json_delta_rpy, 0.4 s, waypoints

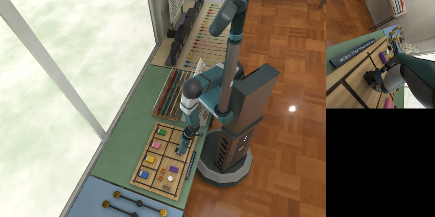R 14 438 842, 35 22 -91, -60 80 -4, 16, tips 16 24 124, 16 65 125, 7 45 63. Base. Camera -509 713 2203, 53 -23 -82, -55 -83 -12

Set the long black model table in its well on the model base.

{"arm": {"position": {"x": 2.2, "y": 3.0, "z": -3.0}, "rotation": {"roll": -5.8, "pitch": -1.0, "yaw": 0.0}, "grip": 0.01, "thumb": {"thumb_x": 1.7, "thumb_y": 18.5, "thumb_z": -4.6}, "index": {"index_x": 2.4, "index_y": -17.5, "index_z": -5.4}, "middle": {"middle_x": 0.0, "middle_y": 0.0, "middle_z": -0.1}}}
